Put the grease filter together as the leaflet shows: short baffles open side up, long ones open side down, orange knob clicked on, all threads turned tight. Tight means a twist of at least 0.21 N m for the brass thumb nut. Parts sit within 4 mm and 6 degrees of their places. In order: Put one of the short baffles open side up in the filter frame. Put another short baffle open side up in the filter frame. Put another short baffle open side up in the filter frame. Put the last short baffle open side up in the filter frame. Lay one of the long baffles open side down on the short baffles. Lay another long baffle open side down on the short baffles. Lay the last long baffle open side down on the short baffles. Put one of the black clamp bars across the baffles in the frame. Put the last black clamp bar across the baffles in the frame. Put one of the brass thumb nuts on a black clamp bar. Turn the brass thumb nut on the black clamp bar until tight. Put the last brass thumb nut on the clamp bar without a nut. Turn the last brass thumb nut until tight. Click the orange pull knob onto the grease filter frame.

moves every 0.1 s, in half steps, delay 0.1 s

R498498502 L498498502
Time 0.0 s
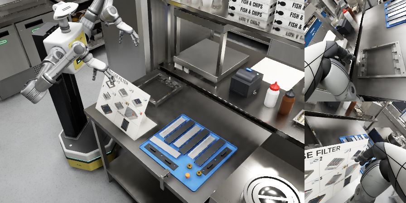C541 R418733574500600500596500473104t509490633i525612635m507613635r489613631e332719532 L448729672500600500404500527104t509510633i525388635m506387635r489387631e419648765

B499499502
B497495506
B493489511
B489483517
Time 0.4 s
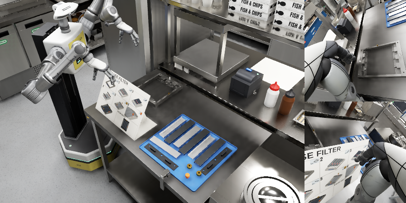C541 R419733574500600500597500474104t509490633i525612635m507613635r489613631e333720532 L447729672500600500403500526104t509510633i525388635m506387635r489387631e418648765

B486478524
B483473529
B480468534
L498500502 B478464539
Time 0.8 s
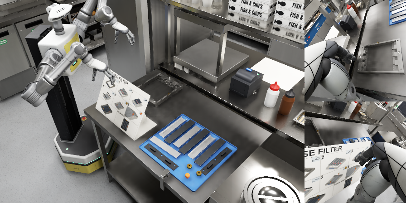C541 R418733573500600500598500481104t509490633i525612635m507613635r489613631e335719525 L439729673500600500402500519104t509510633i525388635m506387635r489387631e405648763

B476459544
B473455549
B471451553
B469448555
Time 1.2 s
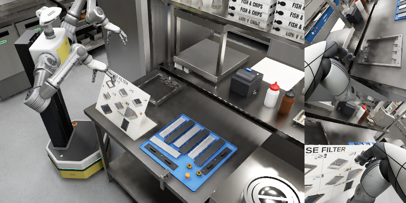C541 R419733572500600500600500495104t509490633i525612635m507613635r489613631e343719513 L425729674500600500400500505104t509510633i525388635m506387635r489387631e380648758

B467444559
B466442562
B465440564
B464439565
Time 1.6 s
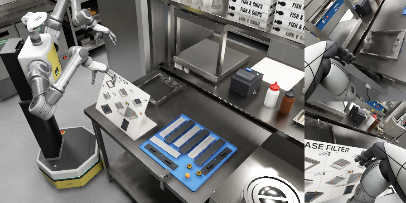C541 R418733570500600500599500513104t509490633i525612635m507613635r489613631e355719499 L406729671500600500401500487104t509510633i525388635m506387635r489387631e348648747

B464438566
B464437567
B464436567
B464437566
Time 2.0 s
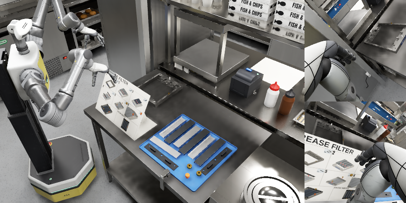C541 R419733568500600500594500533104t509490633i525612635m507613635r489613631e371720485 L387729665500600500406500467104t509510633i525388635m506387635r489387631e314648727

B464439565
B465441564
B466442562
R496498503 B468444559
